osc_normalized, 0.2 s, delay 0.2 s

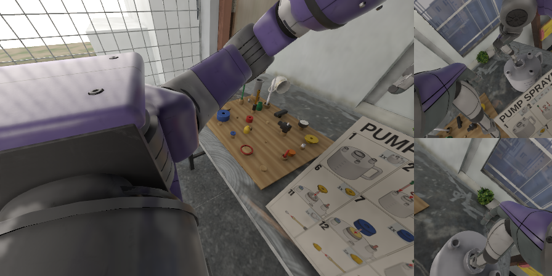R 708 49 226, 0 0 -100, 96 28 0, 72, tips 15 3 124, 23 90 126, 6 90 125, -10 40 66. L 518 176 339, 0 0 -100, -100 0 0, 96, tips 15 12 123, 21 -106 124, 4 -106 125, -13 -107 122. Base. Head 72 44. Camera 147 78 422, 22 68 -70, 95 -31 0

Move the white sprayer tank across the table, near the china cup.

[0.001, -0.070, -0.052, 0.003, -0.002, -0.232, -0.50, 0.000, 0.000, 0.000, 0.000, 0.000, 0.000, 0.000, 0.000, 0.000, 0.000, 0.000, 0.000, 0.000, 0.000, 0.000, 0.000, 0.000, 0.000, -1.00, 0.000, 0.000, 0.000, 0.000, 0.000, 0.000, 0.000, 0.000, 0.000, 0.000, 0.000, 0.000, 0.000, 0.000, 0.000, 0.000, 0.000]
